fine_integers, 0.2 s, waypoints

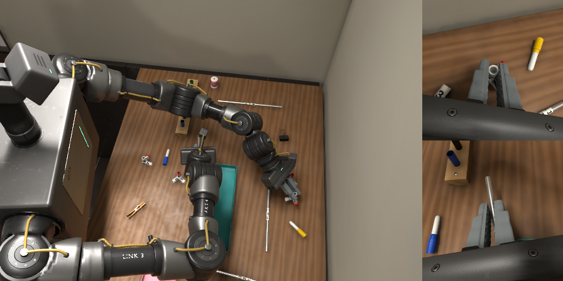R 430 226 867, 2 75 -66, 100 -2 1, 7. L 733 43 852, 58 -49 -65, -64 -77 0, 11. Base. Camera 438 -540 2022, 3 57 -82, 100 -4 0
43010,22589,86694,-17291,-17072,-7984,688,73294,4308,85200,24657,-8967,11292,1145,0,0,0

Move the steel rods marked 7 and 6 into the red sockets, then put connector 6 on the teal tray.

48304,14767,90243,-17096,-17151,-7908,48,67964,7339,88366,24080,-9842,11025,0,-1,1,0
